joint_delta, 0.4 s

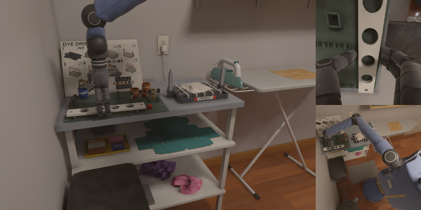R joints 60 83 -92 74 -59 4 0, 525 -897 33, 1 0 -100, 12 99 0, 61, tips 0 -43 177, 15 41 178, -15 41 178. Torso joints 923. Base. Camera 619 -34 402, -34 -86 -39, -93 37 0

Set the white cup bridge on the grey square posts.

R500500500500500500500489t500507500i500494500m500494500 B500500500
